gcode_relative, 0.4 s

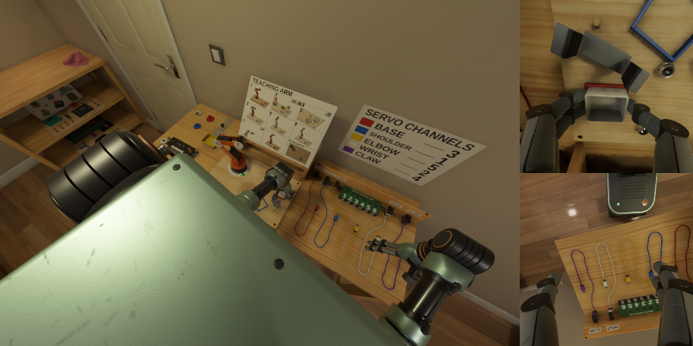R 433 -239 221, 0 0 -100, 0 100 0, 126, tips 0 -75 146, 12 74 147, -12 74 147. L 472 227 25, 13 1 -99, -17 98 -1, 52, tips 0 35 145, 12 -34 147, -12 -34 147. Base. Camera 104 44 879, 38 34 -86, 66 -75 0

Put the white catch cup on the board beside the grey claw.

T2 G91 G1 X-1.5 Y1.1 Z13.5 A0.0 B0.0 C0.0 S66.2
T2 M100 (thumb) 0.0 10.9 0.2
T2 M100 (index) 0.0 -9.6 -0.5
T2 M100 (middle) 0.0 -9.6 -0.5
